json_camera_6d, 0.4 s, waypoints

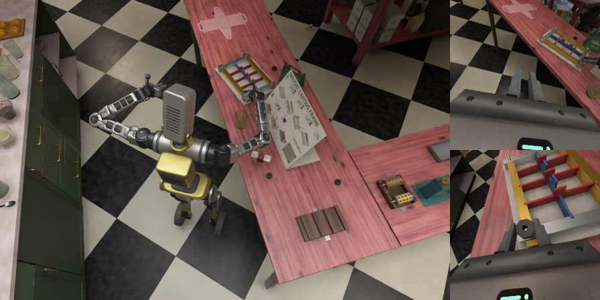R 142 -393 1963, -32 -31 90, 90 -40 18, 35. L -384 -394 1769, 40 -40 82, 89 39 -25, 15. Base. Camera 2547, -3 -49 -87
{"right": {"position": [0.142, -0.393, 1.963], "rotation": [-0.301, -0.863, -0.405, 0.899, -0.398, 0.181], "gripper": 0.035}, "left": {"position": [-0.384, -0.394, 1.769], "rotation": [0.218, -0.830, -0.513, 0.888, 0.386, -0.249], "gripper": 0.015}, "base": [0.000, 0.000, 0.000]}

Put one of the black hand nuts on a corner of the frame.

{"right": {"position": [0.146, -0.392, 1.967], "rotation": [-0.289, -0.865, -0.410, 0.903, -0.388, 0.182], "gripper": 0.000}, "left": {"position": [-0.384, -0.394, 1.769], "rotation": [0.218, -0.830, -0.513, 0.888, 0.386, -0.249], "gripper": 0.015}, "base": [0.000, 0.000, 0.000]}
